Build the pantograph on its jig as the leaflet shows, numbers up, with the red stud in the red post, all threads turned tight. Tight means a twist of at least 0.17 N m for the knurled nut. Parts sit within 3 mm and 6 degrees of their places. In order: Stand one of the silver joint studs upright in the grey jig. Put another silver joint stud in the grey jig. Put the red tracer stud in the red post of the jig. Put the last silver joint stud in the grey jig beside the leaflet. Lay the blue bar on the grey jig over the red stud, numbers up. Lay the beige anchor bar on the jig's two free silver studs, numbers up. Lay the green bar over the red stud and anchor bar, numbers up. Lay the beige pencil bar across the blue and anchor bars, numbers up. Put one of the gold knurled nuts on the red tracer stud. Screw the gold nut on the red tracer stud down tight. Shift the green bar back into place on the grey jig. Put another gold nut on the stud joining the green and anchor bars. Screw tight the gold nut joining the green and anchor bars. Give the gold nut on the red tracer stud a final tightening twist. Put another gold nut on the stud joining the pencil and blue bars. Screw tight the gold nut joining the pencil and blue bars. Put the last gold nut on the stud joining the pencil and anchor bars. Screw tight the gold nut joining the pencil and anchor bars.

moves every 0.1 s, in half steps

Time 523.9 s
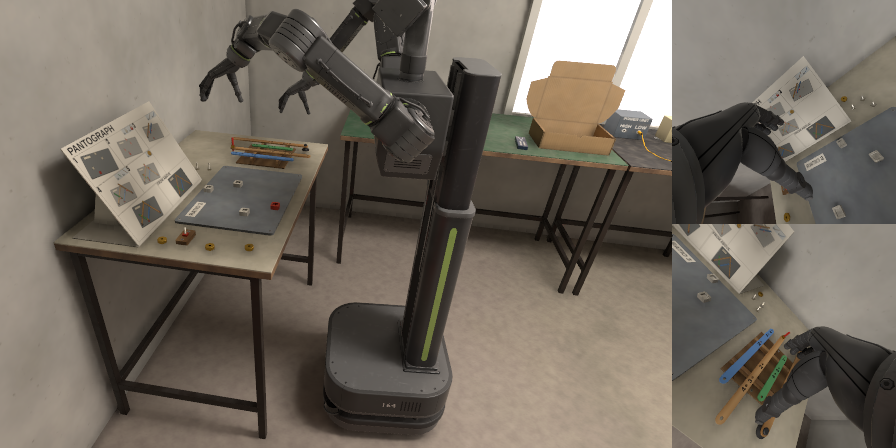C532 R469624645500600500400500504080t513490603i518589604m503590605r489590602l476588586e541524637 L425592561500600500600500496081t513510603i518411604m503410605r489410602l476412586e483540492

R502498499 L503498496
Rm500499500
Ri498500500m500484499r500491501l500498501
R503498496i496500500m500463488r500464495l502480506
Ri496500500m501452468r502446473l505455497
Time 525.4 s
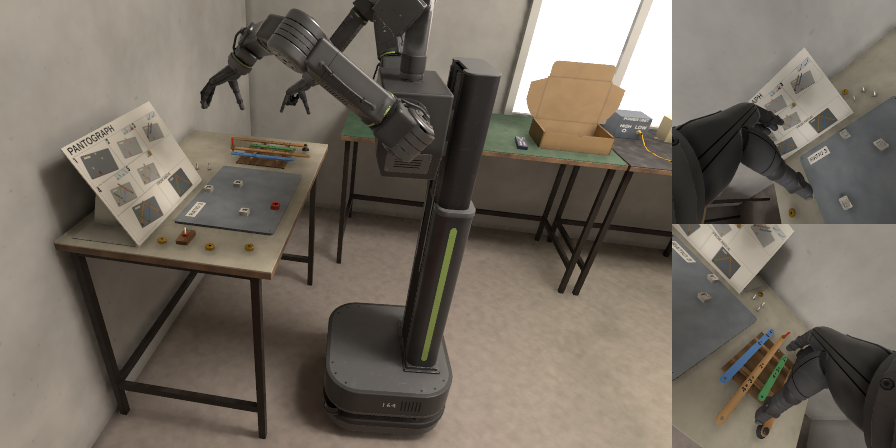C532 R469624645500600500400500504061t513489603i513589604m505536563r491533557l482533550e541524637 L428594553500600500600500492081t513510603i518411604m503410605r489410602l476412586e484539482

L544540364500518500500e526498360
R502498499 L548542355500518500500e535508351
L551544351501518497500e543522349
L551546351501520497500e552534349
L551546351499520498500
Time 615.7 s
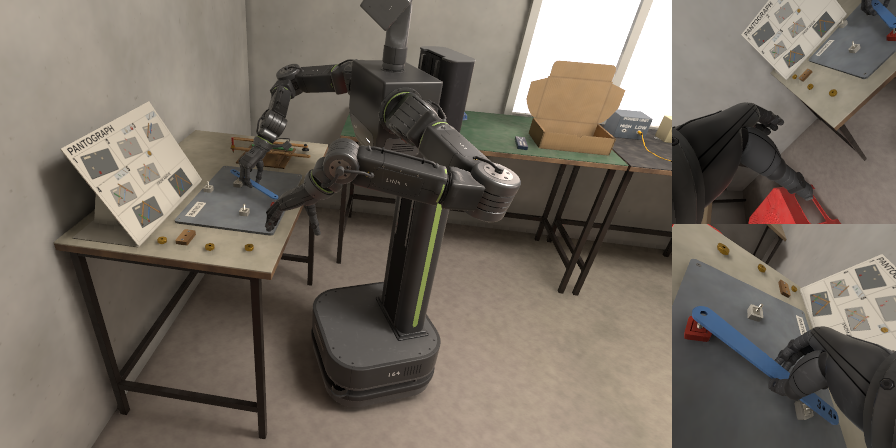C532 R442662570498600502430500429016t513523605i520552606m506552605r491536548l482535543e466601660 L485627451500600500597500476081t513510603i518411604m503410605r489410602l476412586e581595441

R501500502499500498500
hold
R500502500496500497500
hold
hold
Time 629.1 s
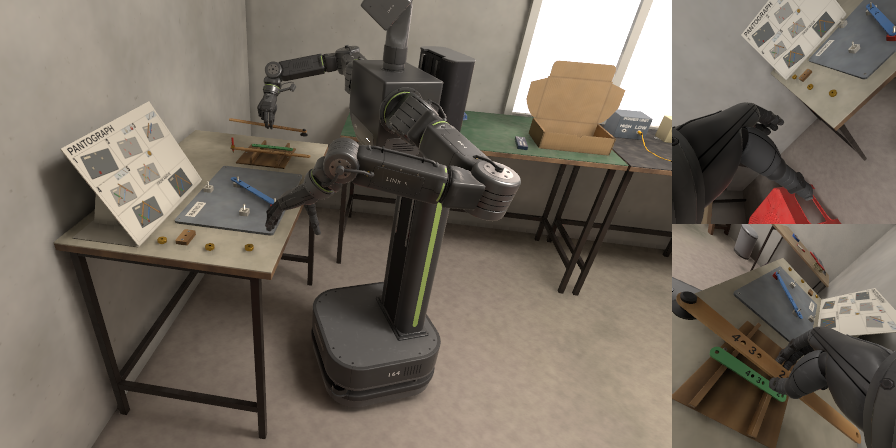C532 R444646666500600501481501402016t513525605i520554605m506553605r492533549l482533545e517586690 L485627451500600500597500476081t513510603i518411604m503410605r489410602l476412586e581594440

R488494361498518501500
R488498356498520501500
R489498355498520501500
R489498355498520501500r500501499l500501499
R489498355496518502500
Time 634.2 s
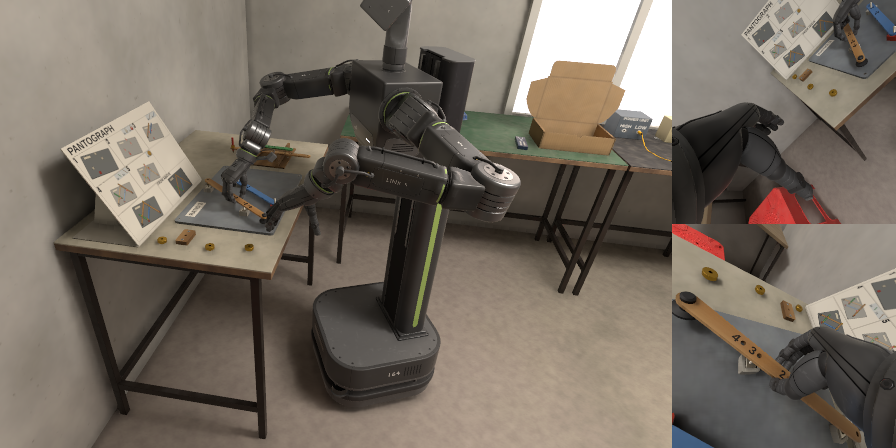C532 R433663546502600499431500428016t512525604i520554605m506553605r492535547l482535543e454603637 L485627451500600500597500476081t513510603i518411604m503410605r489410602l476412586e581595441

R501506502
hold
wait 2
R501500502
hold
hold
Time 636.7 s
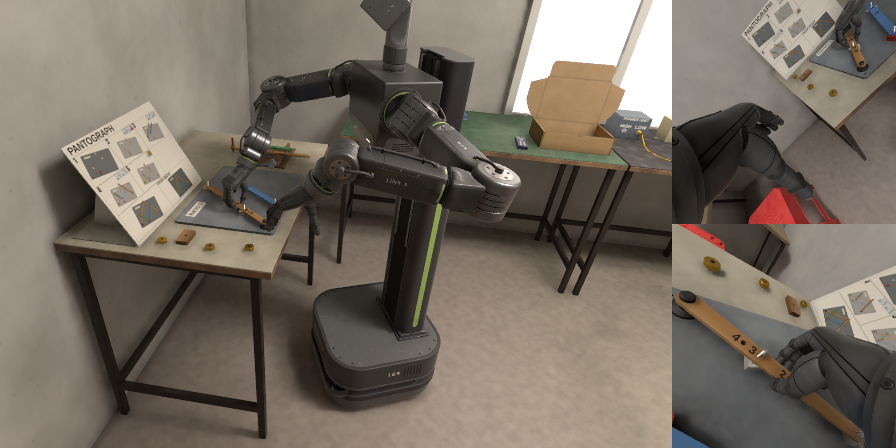C532 R434669546502600499431500428016t513525604i520554605m506553605r491536547l482535543e455606637 L485627451500600500597500476081t513510603i518411604m503410605r489410602l476412586e581595441

Rt501507498m499497499
Rt500502500i500499500m500499500
R501500502t500499500i500501500m500501500
Rt500499500i500502500
Rt500498500i500502500m500502500
Rt500498500i500503500m500503500
Rt500495500i500506500m500506500r500499501l500500501
Rt500494500i500506500m500507500r500499504l500499503
Rr500499503
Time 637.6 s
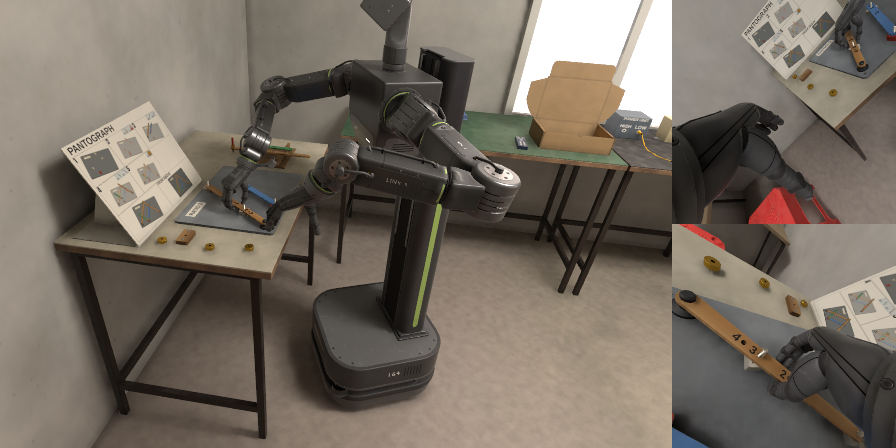C532 R434669546502600499431500428030t512518605i520561605m505561605r491535550l481534545e455607637 L485627451500600500597500476081t513510603i518411604m503410605r489410602l476412586e581595441

Rl501499504
Ri500501500r501498503l500500503
hold
Rr500499503
Rr500501503l501499502
hold
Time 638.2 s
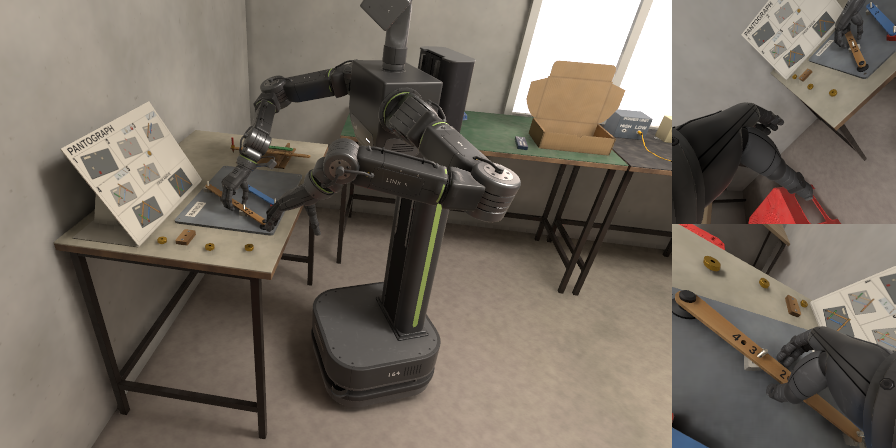C532 R434669546502600499431500428033t512516605i520562605m505563605r492533555l482533549e455606637 L485627451500600500597500476081t513510603i518411604m503410605r489410602l476412586e581595441

hold
R501476502500496500500e495480503
R502450504500490500500e493464508
R502414508500476500500e493440520
R504392520499462498500e499420539
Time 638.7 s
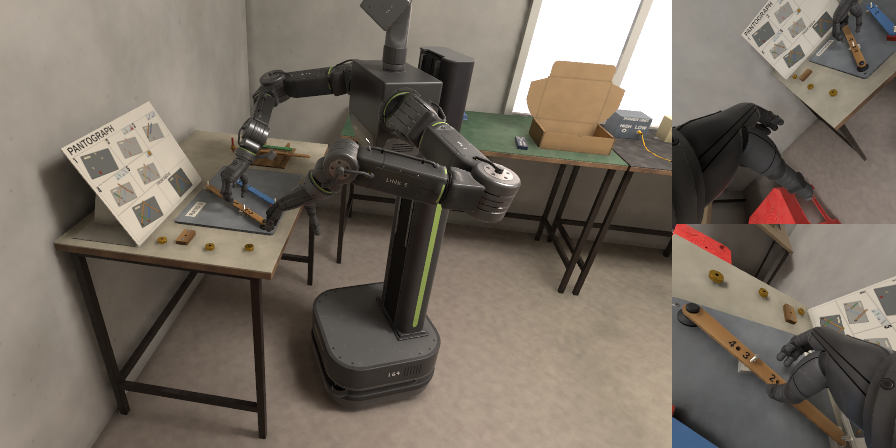C532 R434660546502600499437500423033t512516605i520562605m505563605r492534556l482533550e454602638 L485627450500600500597500476081t513510603i518411604m503410605r489410602l476412586e581595441

R508404561499460498500
R515430606500466500500
R520462642498474501500
R523482658500480500500
R524494665500482500500
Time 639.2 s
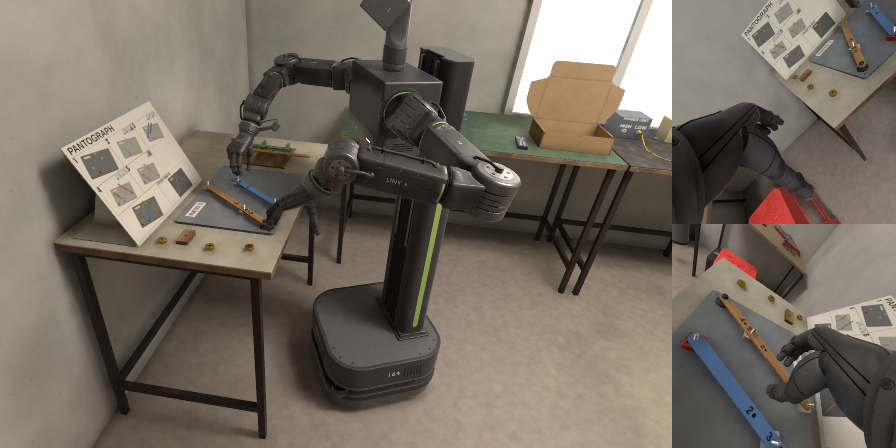C532 R436649569501600499454499411033t512516605i520562605m505563605r492534556l482533550e463591659 L485627451500600500597500476081t513510603i518411604m503410605r489410602l476412586e581595441

R524498665502482499500
R525500666502482499500
R525500666500482500500
R525500666500484500500
R523500667500484500500
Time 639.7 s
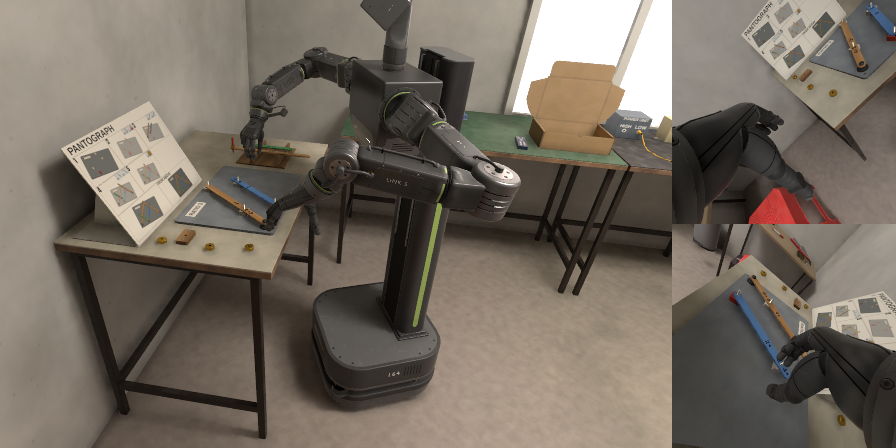C532 R440649603500600499466499406033t512516605i520562605m505563605r492534556l482533550e488588681 L485627451500600500597500476081t513510603i518411604m503410605r489410602l476412586e581595441

R523500667502484499500
R523500667502482499500
R525500666502482499500e598496526 Le500500500
R525498666500482500500
R524500665500484500500
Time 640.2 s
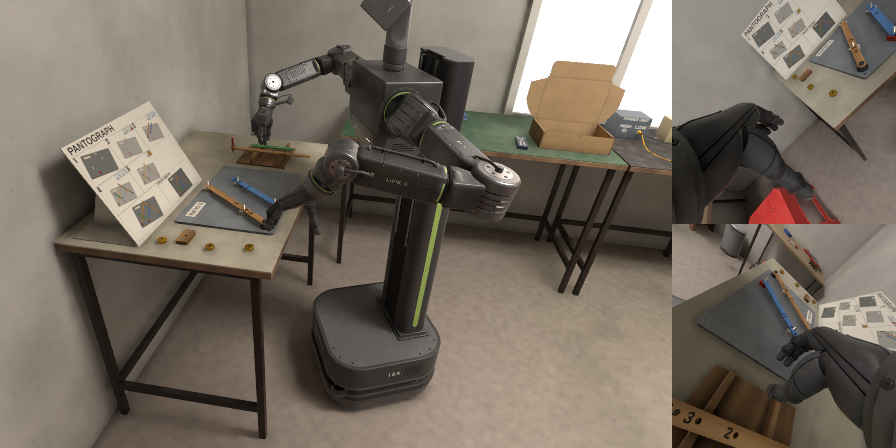C532 R444649633500600500476500403033t512516605i520562605m505563605r492534556l482533550e510586689 L485627451500600500597500476081t513510603i518411604m503410605r489410602l476412586e581595441

R525500662500484500500
R523504642502486499500
R519510617502488499500
R513520577502492499500
R507526542
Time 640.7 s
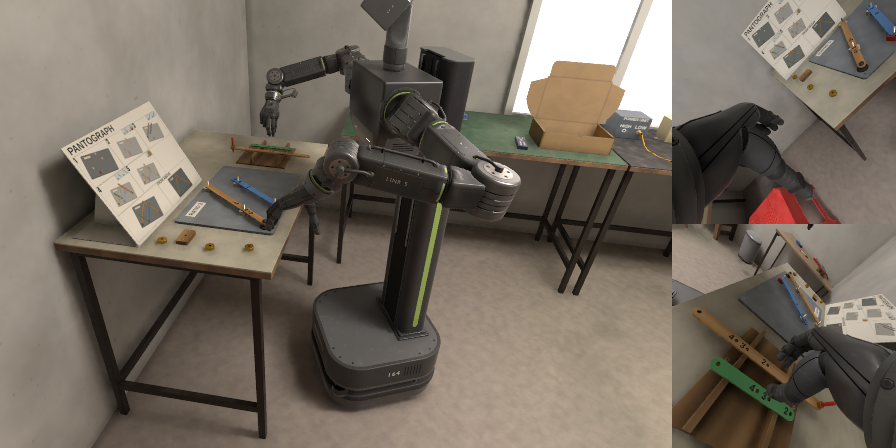C532 R447651661500600499485499401033t512516605i520562605m505563605r492534556l482533550e518586690 L485627451500600500597500476081t513510603i518411604m503410605r489410602l476412586e581595440

R505524518
R503518505
R504512503
hold
hold
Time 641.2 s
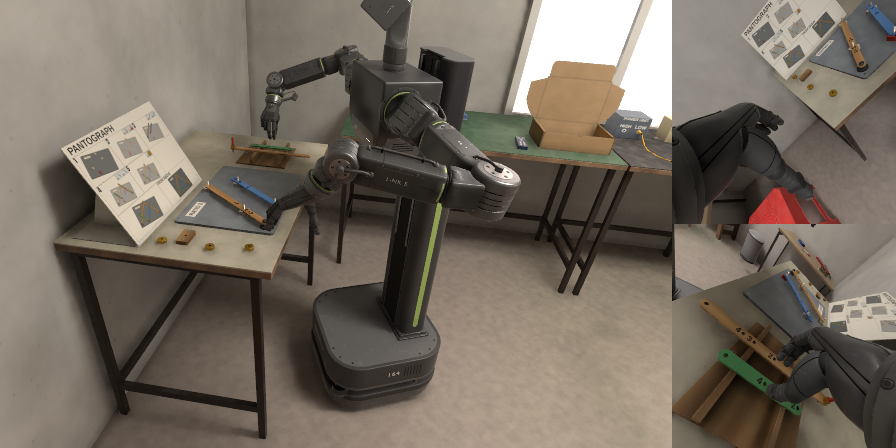C532 R448654662500600500486500401033t512516605i520562605m505563605r492534556l482533550e517586690 L485627451500600500597500476081t513510603i518411604m503410605r489410602l476412586e581595440

hold
hold
hold
hold
R501500497
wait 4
R503516501
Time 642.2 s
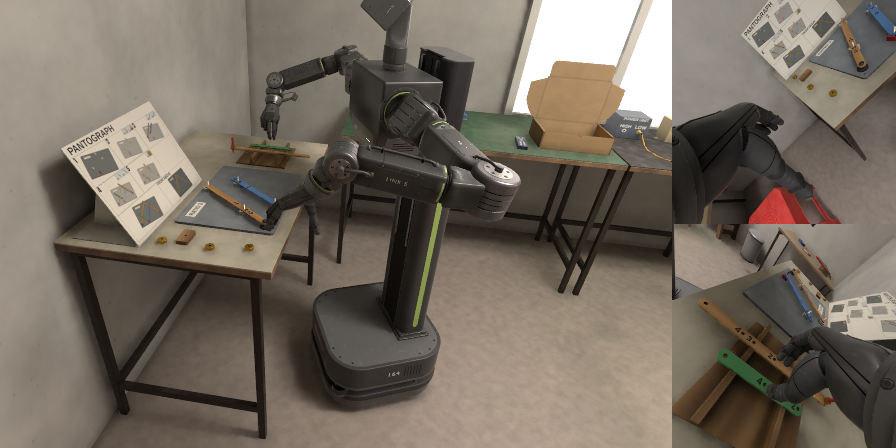C532 R447655662500600500486500401033t512516605i520562605m505563605r492534556l482533550e517586690 L485627451500600500597500476081t513510603i518411604m503410605r489410602l476412586e581595440

R504532500
R504546500
R504550500
R503546501
R503538501
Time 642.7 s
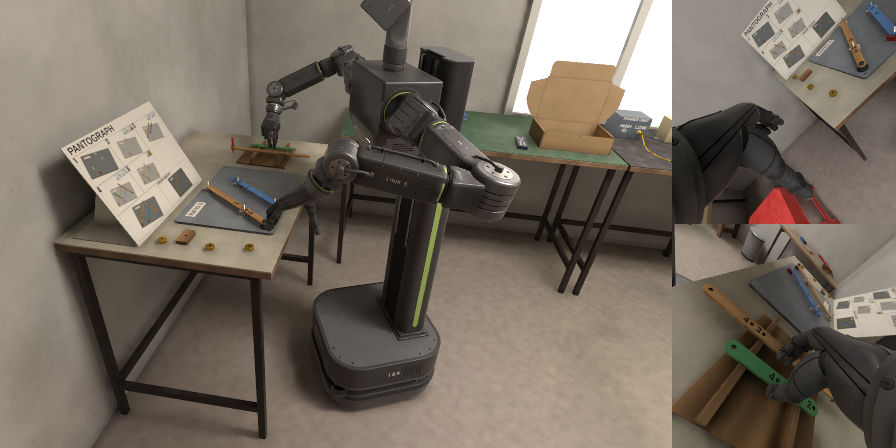C532 R448664662500600500486500401033t512516605i520562605m505563605r492534556l482533550e514586689 L485627451500600500597500476081t513510603i518411604m503410605r489410602l476412586e581595440

R503526501
R503516501
R503508501
R502504499
hold
hold
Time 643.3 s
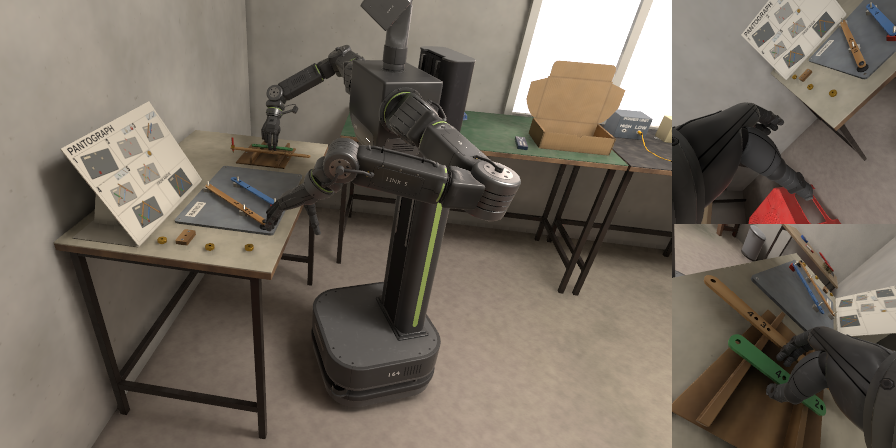C532 R448667662500600500486500401033t512516605i520562605m505562605r492534556l482533550e512587689 L485627451500600500597500476081t513510603i518411604m503410605r489410602l476412586e581595440

R502500504500498500500t500503500i500497500m500497500
Rt500506500i500492500m500495500
R502500504m500495500
Rt500505500m500495500
R503500501t500505500i500496500m500495500
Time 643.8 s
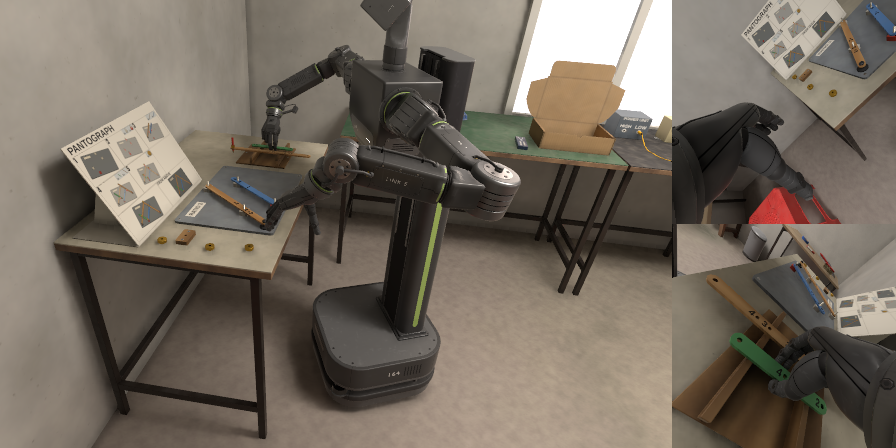C532 R448667663500600500487500401021t513522605i520555605m505557605r492534556l482533550e512587689 L485627451500600500597500476081t513510603i518411604m503410605r489410602l476412586e581595440

Rt500504500m500495500
Rt500504499m500498499r500500499
Rt501508497i499496498m500497498r500500497l500500498
Rm500498498
Rt501509498i499494499m500496499
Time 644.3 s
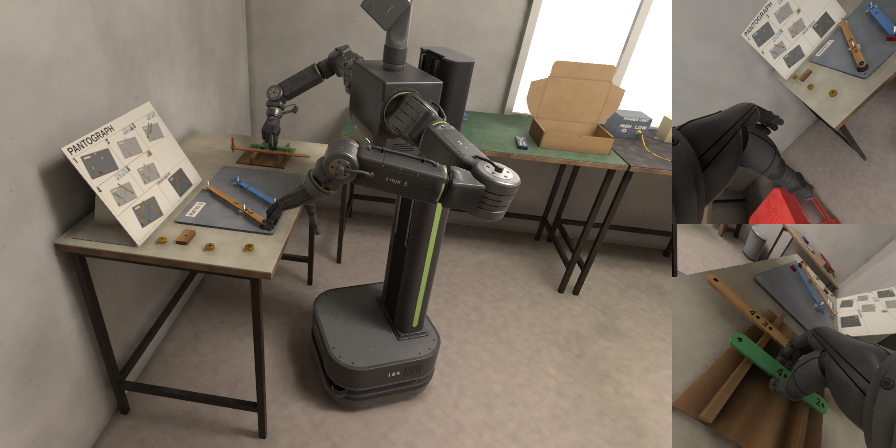C532 R448667663500600500487500401016t513525604i520554605m505554605r492534553l482533548e512587689 L485627451500600500597500476081t513510603i518411604m503410605r489410602l476412586e581595440

R501492502r500500498l501500498
R501478502r500500498
R502456499r500500498l501500498e522502502
R502430499e534500504
R501416481500498500500r499500498l500500498
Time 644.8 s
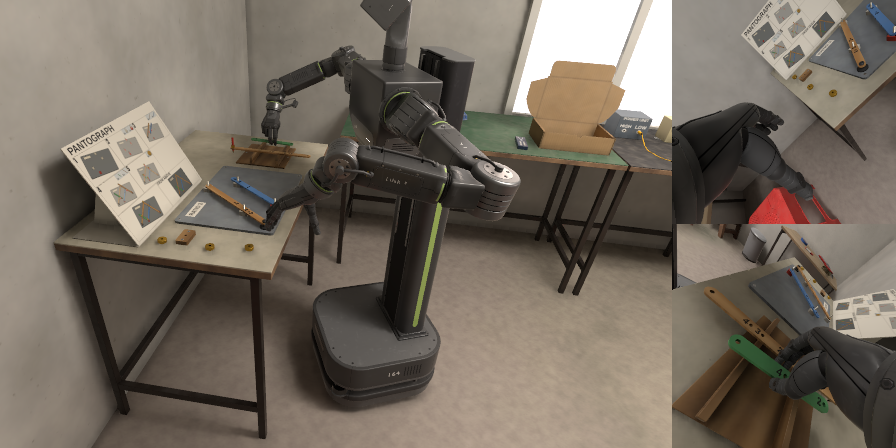C532 R448660663500600500487500401016t513525605i520553606m506554605r492534551l483533546e515587689 L485627451500600500597500476081t513510603i518411604m503410605r489410602l476412586e581594440

R501416452500492500500
R500434416500486500500
R500460388500482500500r500501498l500501499
R500480370500480500500
R501492360500480500500
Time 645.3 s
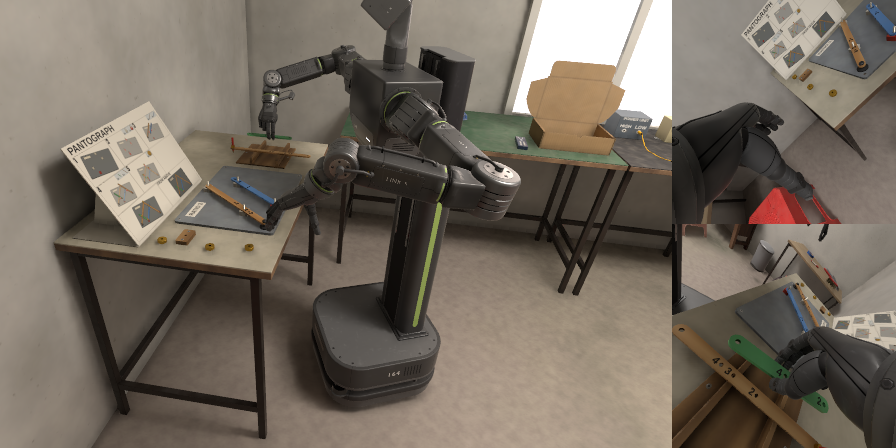C532 R448649643500600501497501400016t513525605i520553606m506554605r492534548l482534544e514586689 L485627451500600500597500476081t513510603i518411604m503410605r489410602l476412586e581594440

R501496356497480499500
R500500354497478499500i499495498r500501499l500501499
R500500354497478499500
R500500354498478501500
R501498356498478501500
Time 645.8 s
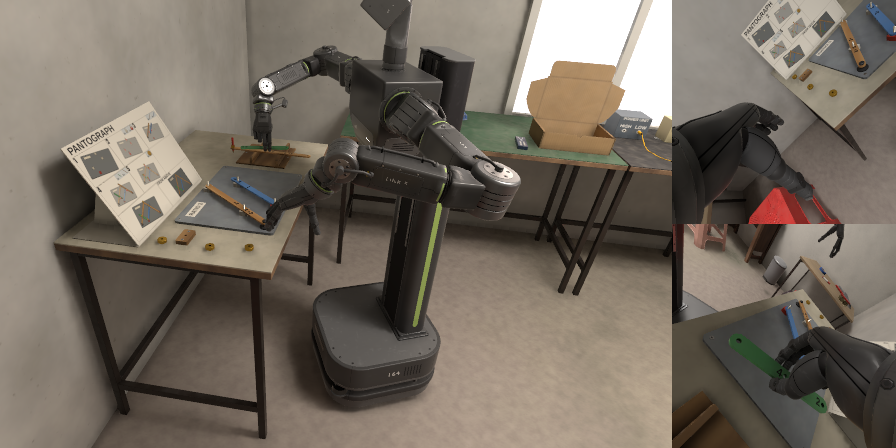C532 R448649614500600501512501401016t513524605i520553605m506553605r492535547l482535543e497587685 L485627451500600500597500476081t513510603i518411604m503410605r489410602l476412586e581594440

R501500356498478501500
R501498356498478501500e388506436
R500500354498480501500e384500422
R500498354498478501500
R500500354498478501500
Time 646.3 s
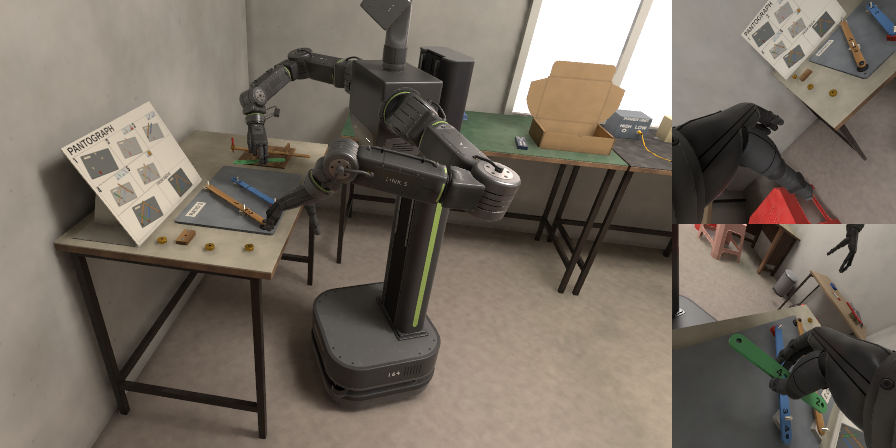C532 R447649587500600501526501403016t513524605i520553605m506553605r492535547l482535543e474588671 L485627451500600500597500476081t513510603i518411604m503410605r489410602l476412586e581594441

R501500356498478501500
R499500357498480501500e406504378
R499498357497480499500e416504371
R499498357498480501500e426504365
R500506370498482501500e443514374
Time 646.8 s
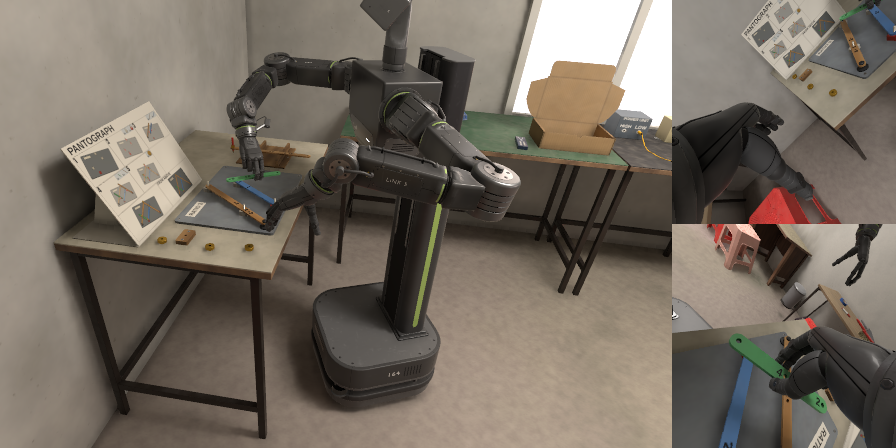C532 R447649555501600501541500409016t513524605i520553605m506553605r492535547l482535543e456588647 L485627451500600500597500476081t513510603i518411604m503410605r489410602l476412586e581595441

R502522394498484501500e459520392
R500536429
R502548462498494501500
R501548486
R501540497
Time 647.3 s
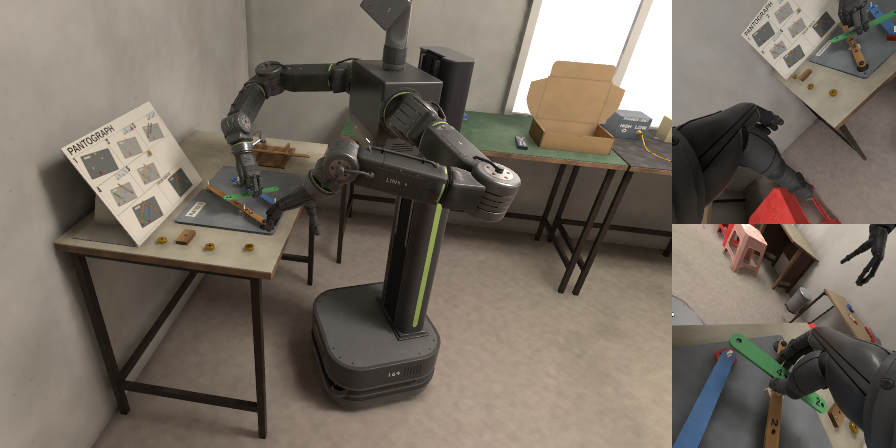C532 R448657543501600501547500412016t513524605i520553605m506553605r492535547l482535543e450593632 L485627451500600500597500476081t513510603i518411604m503410605r489410602l476412586e581595441

R500528500
R501518502
R501510502
R501506502
hold
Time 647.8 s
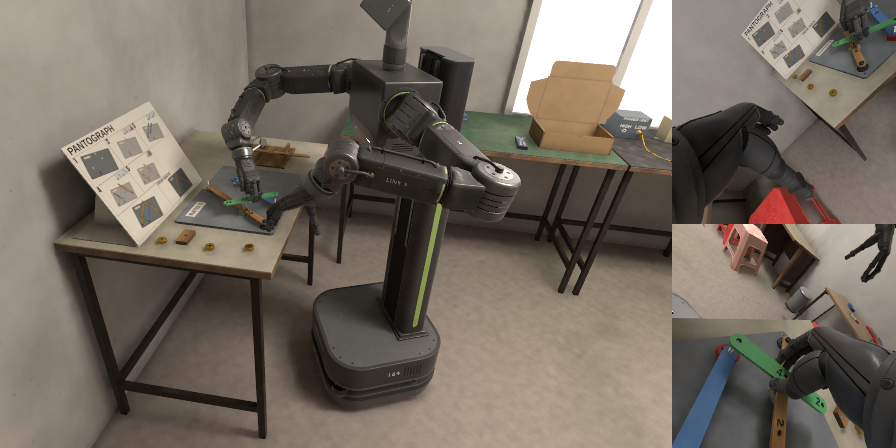C532 R447660543501600500547500412016t513524605i520553605m506553605r492535547l482535543e451596631 L485627451500600500597500476081t513510603i518411604m503410605r489410602l476412586e581595441

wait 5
R500500504
hold
hold
R502498504
hold
hold
R501504502500502500500
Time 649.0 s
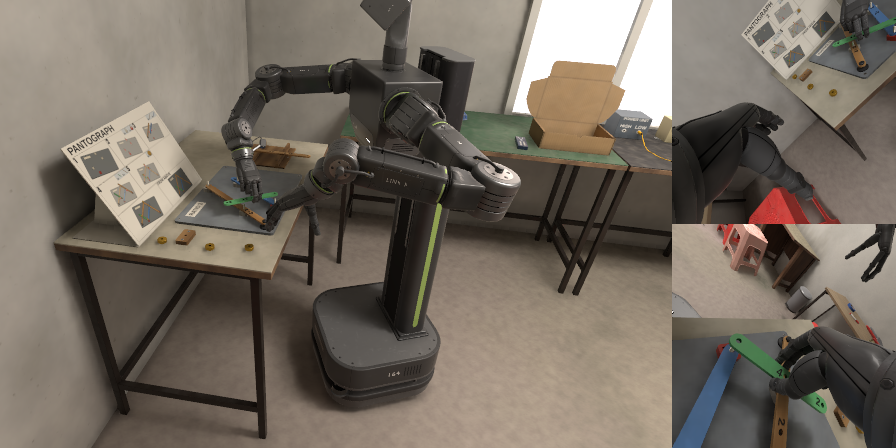C532 R447661543501600500547500412016t513524605i520553605m506553605r492535547l482535543e451596631 L485627451500600500597500476081t513510603i518411604m503410605r489410602l476412586e581595441

R503508501
R504510503500504500500
R504508503
hold
R502502504
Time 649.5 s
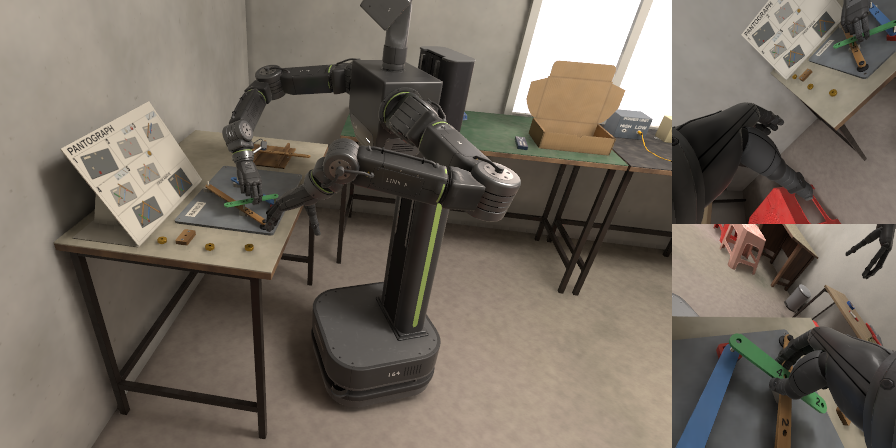C532 R448662543501600500545500411016t513524605i520553605m506553605r492535547l482535543e451597631 L485627451500600500597500476081t513510603i518411604m503410605r489410602l476412586e581595441

hold
hold
R501500502
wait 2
R501502502
R501506502500502500500
R501508502
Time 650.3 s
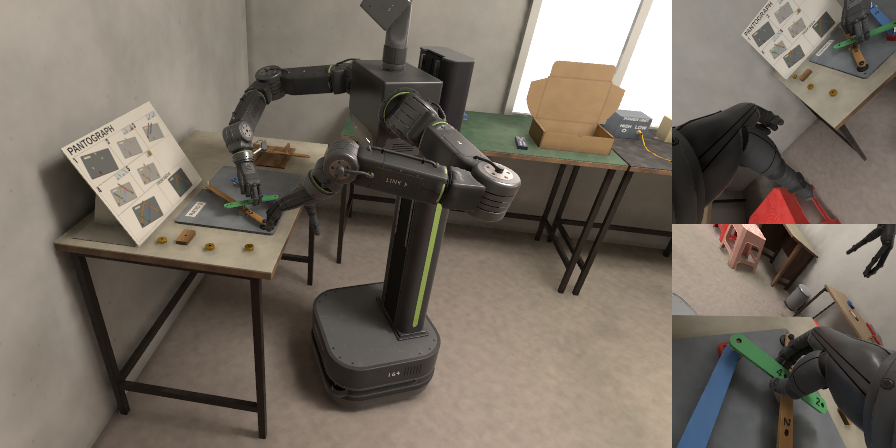C532 R448663543501600501545500411016t513524605i520553605m506553605r492535547l482535543e451597631 L485627451500600500597500476081t513510603i518411604m503410605r489410602l476412586e581595441

R501506502
R501504502
R501504502
hold
hold
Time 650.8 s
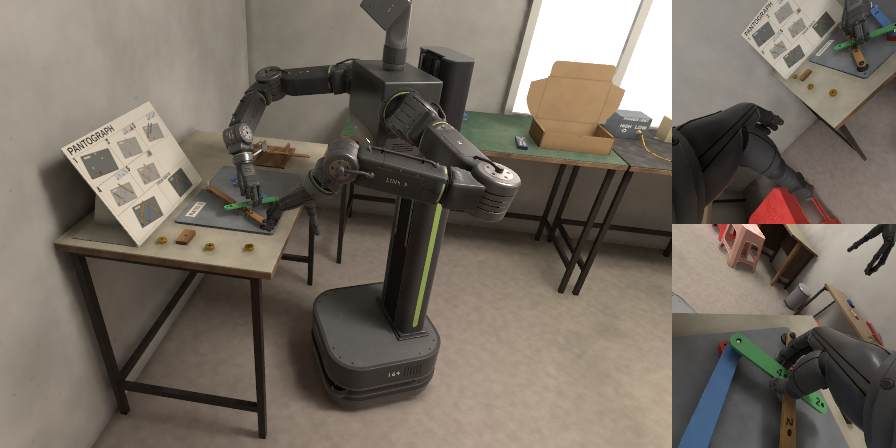C532 R447664543501600501544500410016t513524605i520553605m506553605r492535547l482535543e451598631 L485627451500600500597500476081t513510603i518411604m503410605r489410602l476412586e581595441

hold
R501508502
R501516502
R501518502
R501516502
hold
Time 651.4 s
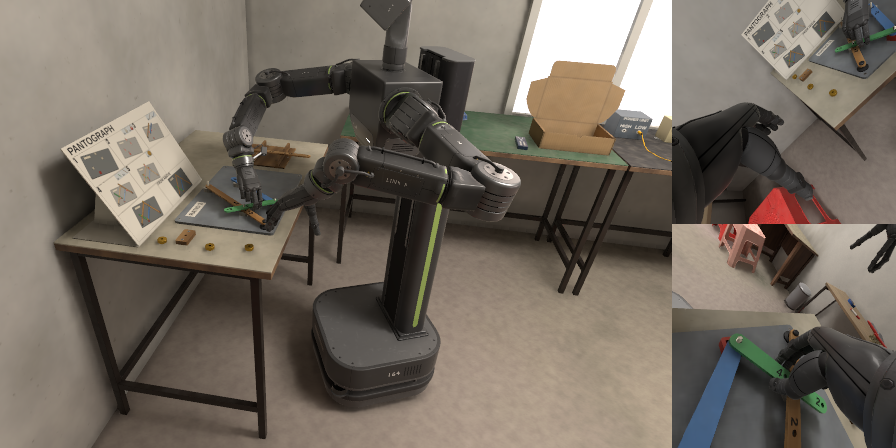C532 R447667543501600501544500410016t513524605i520553605m506553605r492535547l482535543e451599631 L485627451500600500597500476081t513510603i518411604m503410605r489410602l476412586e581595441

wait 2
Rt501506498i500496499m499498499
Rt500502500i500499500m500499500
Rt500499500i500501500m500501500
Rt500499500i500501500
Rt500498500i500502500m500502500
Rt500498500i500503500m500503500
Rt500495500i500506500m500506500r500500501l500500501
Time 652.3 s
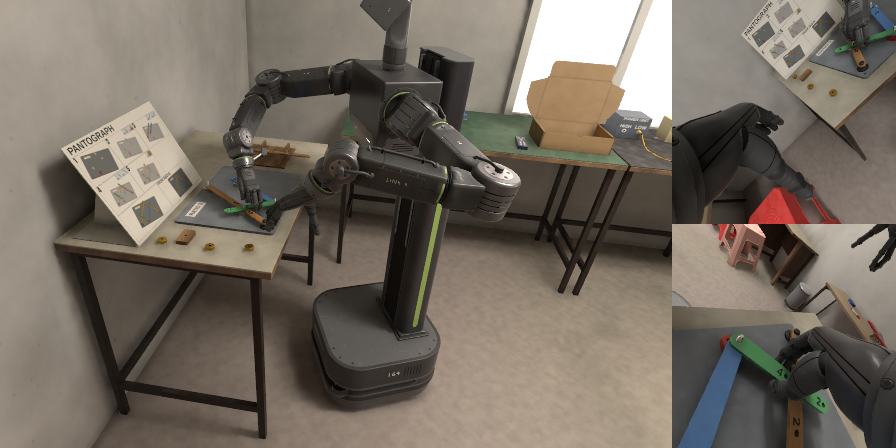C532 R447668543501600501544500410022t512522605i520556605m505556605r492535547l482535543e451600631 L485627451500600500597500476081t513510603i518411604m503410605r489410602l476412586e581595441

Rt500494500i500507500m500507500l500499503
Rr500499505
Rr500499504l501498503
Rl501499503
Rr500500502l501499503
hold
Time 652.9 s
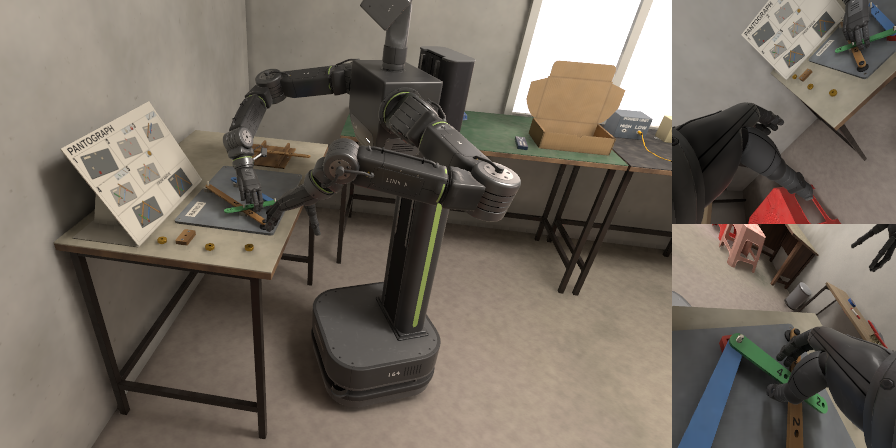C532 R447668543501600501544500410034t512516605i520562606m506563605r492534553l482533549e451600631 L485627451500600500597500476081t513510603i518411604m503410605r489410602l476412586e581595441

Rr500500502
Rl500500501
Rr500500502l500500501
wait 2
R502476504498504501500e496482502
R502450504498510501500e497466511
R502414512500526500500e500436534
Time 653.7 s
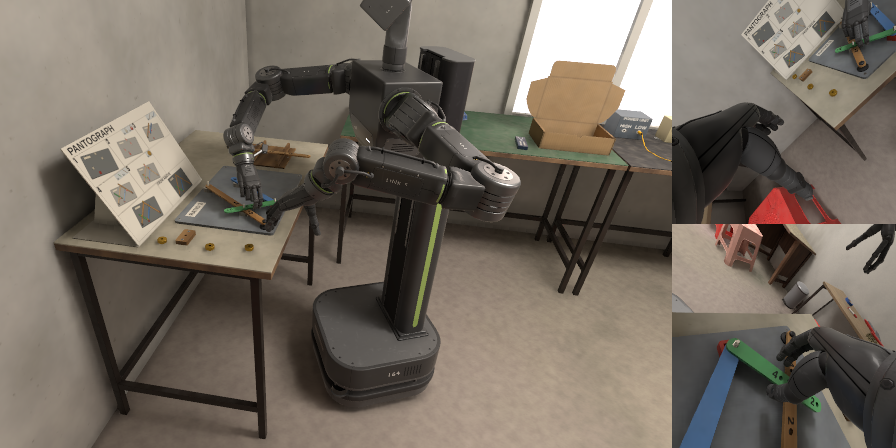C532 R447663543500600500541500409034t512516605i520562606m506563605r492534555l482533550e451597632 L485628451500600500597500476081t513510603i518411604m503410605r489410602l476412586e581595441

R501394527500540500500
R500410571500542500500
R500442616500534500500
R499472649499524498500e571480639
R499490665499520498500
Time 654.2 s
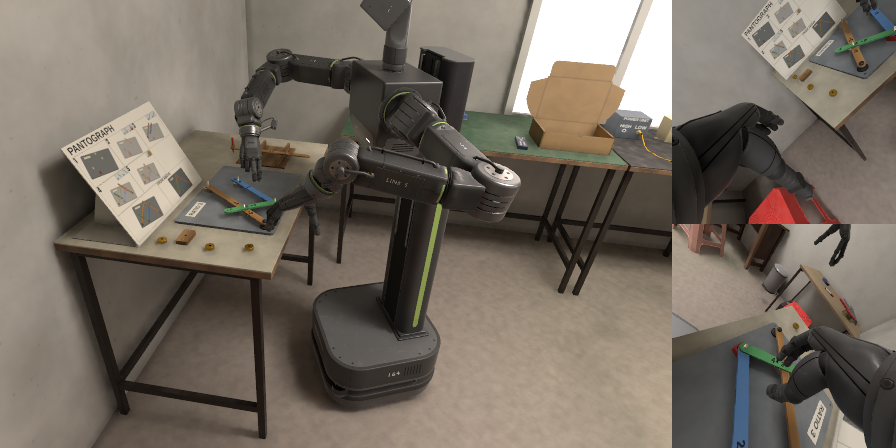C532 R447649559500600500520500402034t512516605i520562606m506563605r492534555l482533550e457586651 L485627451500600500597500476081t513510603i518411604m503410605r489410602l476412586e581595441

R499498669499518498500
R499500669502518499500
R499500669502516499500
R499502669502516499500
R500502671502516499500
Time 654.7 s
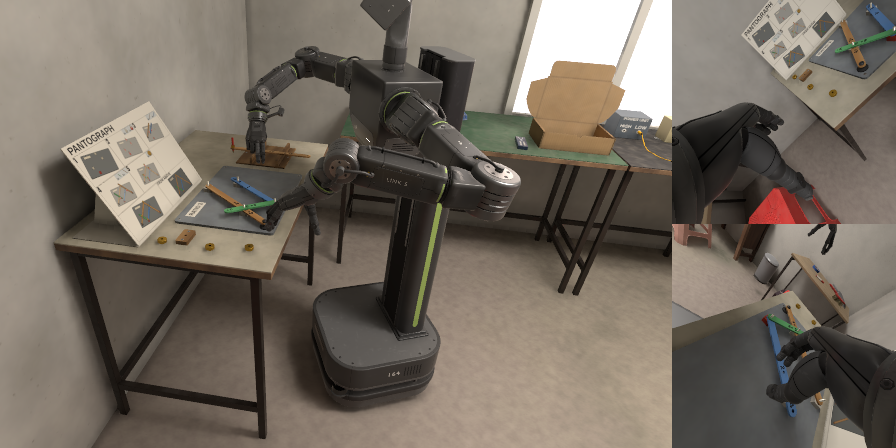C532 R446649596500600499506499400034t512516605i520562606m506563605r492534555l482533550e480587676 L485627451500600500597500476081t513510603i518411604m503410605r489410602l476412586e581595441

R498500672502516499500
R498500672502516499500
R498500672502518499500
R498500672502518499500e599502528
R498502667503516501500e585506518
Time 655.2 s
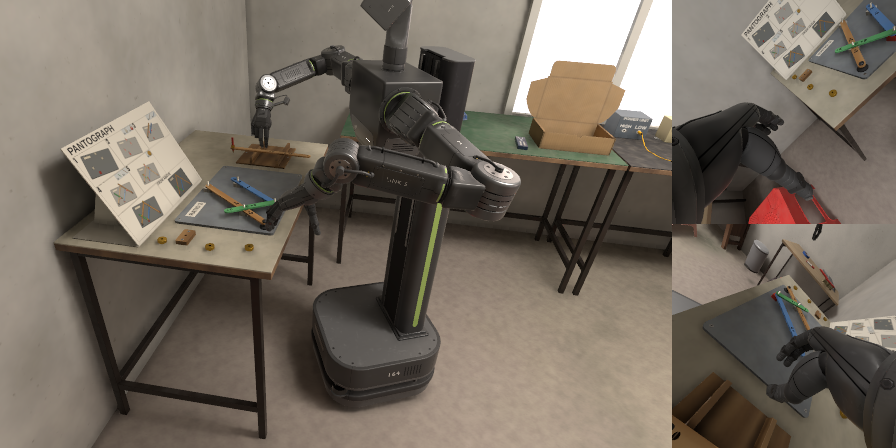C532 R444649630500600499493499400034t512516605i520562606m506563605r492534555l482533550e504586687 L485627451500600500597500476081t513510603i518411604m503410605r489410602l476412586e581595441

R499506649502514499500
R501510623502512499500
R502520583
R503526546
R502526520
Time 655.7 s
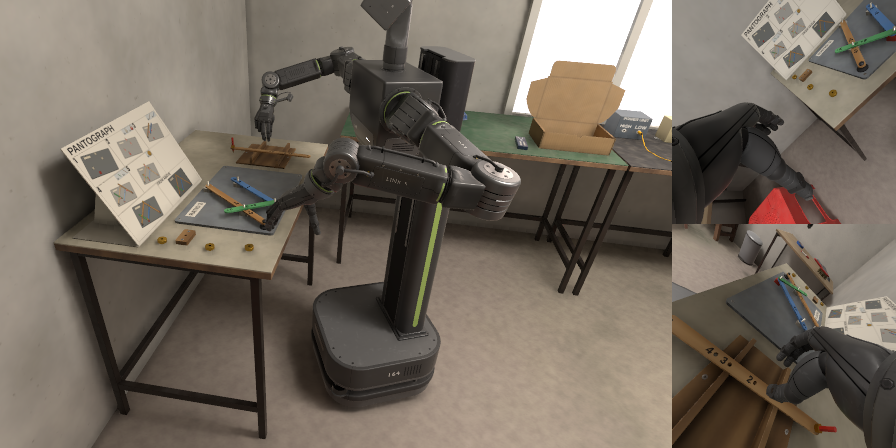C532 R444652650500600500486500401034t512516605i520562606m506563605r492534555l482533550e513587689 L485627451500600500597500476081t513510603i518411604m503410605r489410602l476412586e581594440

R501520506
R501512502
R501506502
hold
hold
hold
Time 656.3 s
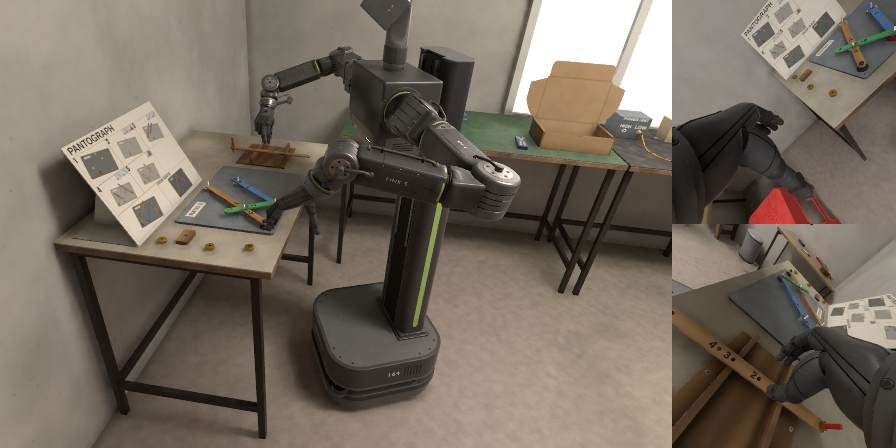C532 R444655650500600500487500401034t512516605i520562606m506563605r492534555l482533550e512587689 L485627451500600500597500476081t513510603i518411604m503410605r489410602l476412586e581594440

hold
hold
R502498499
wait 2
R504516498
R504534500
R506548499
R505552502500502500500
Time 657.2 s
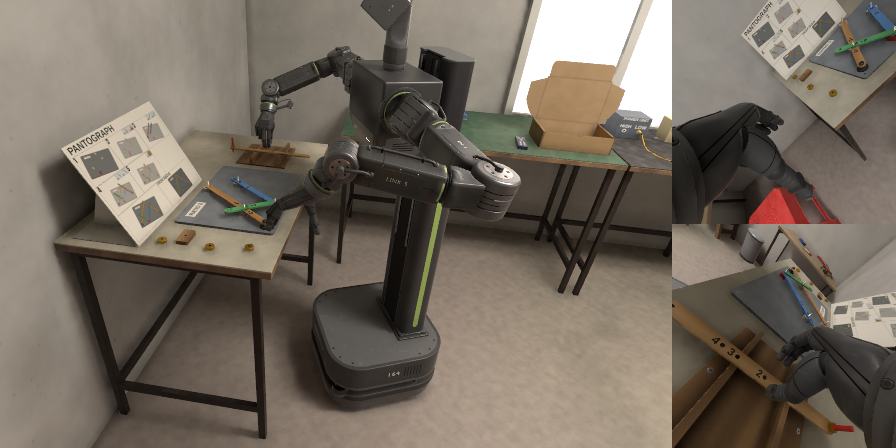C532 R444660650500600500487500401034t512516605i520562606m506563605r492534555l482533550e511587689 L485627451500600500597500476081t513510603i518411604m503410605r489410602l476412586e581594440

R503546501
R503536501
R503526501501500502500
R503516501
hold
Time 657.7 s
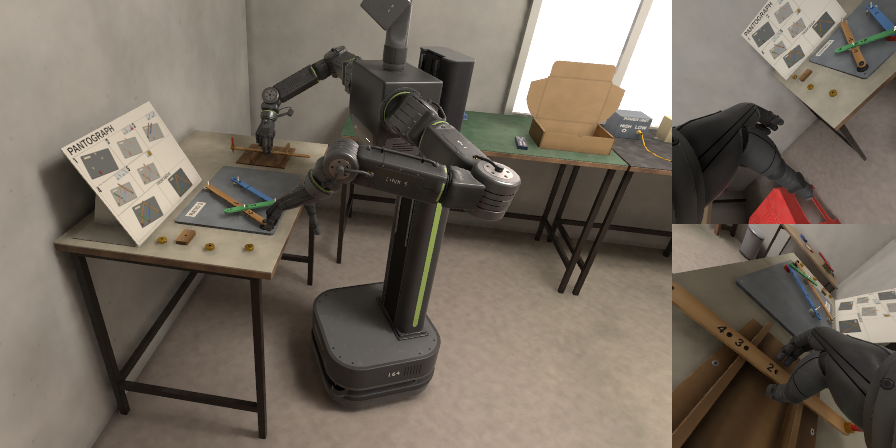C532 R444667650500600500486500401034t512516605i520562606m506563605r492534555l482533550e508588688 L485627451500600500597500476081t513510603i518411604m503410605r489410602l476412586e581594440

R502504499
R502502499
hold
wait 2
R501498502t500506500i500494500m500494500
R502498504m500490500
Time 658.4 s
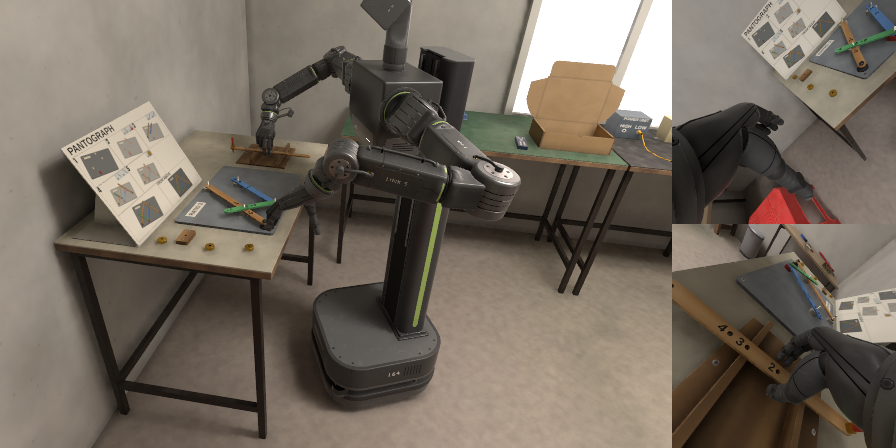C532 R444667650500600500486500401032t512517605i520561606m505562605r492534555l482533550e508588688 L485627451500600500597500476081t513510603i518411604m503410605r489410602l476412586e581594440

Ri500494500m500495500
Rt500505500i500494500m500494500
Rt500505500
Rt500502500i500499500m500499500
Rt501504499i499497499m500498499
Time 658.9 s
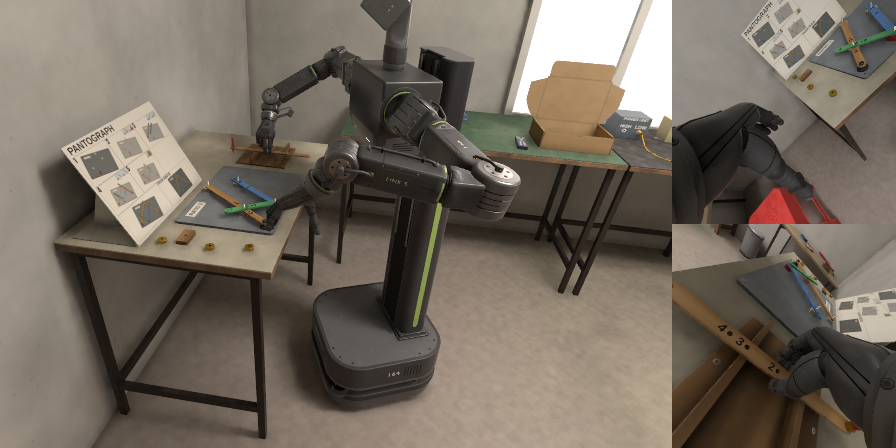C532 R444667651500600500486500401018t512523605i520554606m506554606r492534555l482533550e508588688 L485627451500600500597500476081t513510603i518411604m503410605r489410602l476412586e581594440

Rt501508497i499496498m500496498r500500497l500500498
hold
Rt501509498i499495499m499495498l501500498
R503492501r500500498l501500498
R503480501r500500498
